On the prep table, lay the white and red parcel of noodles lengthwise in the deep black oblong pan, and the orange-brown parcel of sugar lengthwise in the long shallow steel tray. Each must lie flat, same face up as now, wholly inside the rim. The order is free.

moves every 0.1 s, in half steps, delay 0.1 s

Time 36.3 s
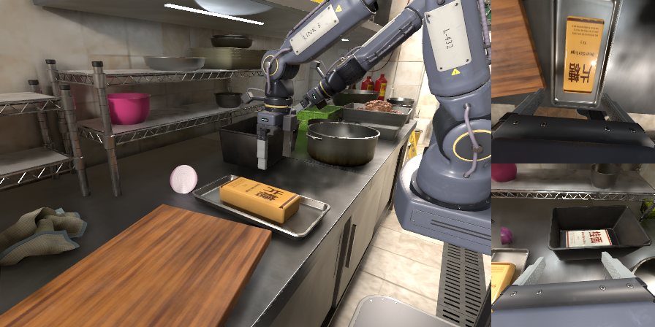C521 R543545501438564545553492585109e638453470 L519562419500600500559500581110e569459374

hold
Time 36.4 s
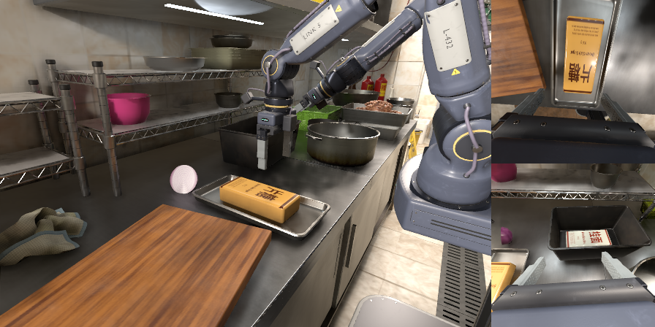C521 R543545501438564545553492585109e638453470 L519562419500600500559500581110e569459374

done
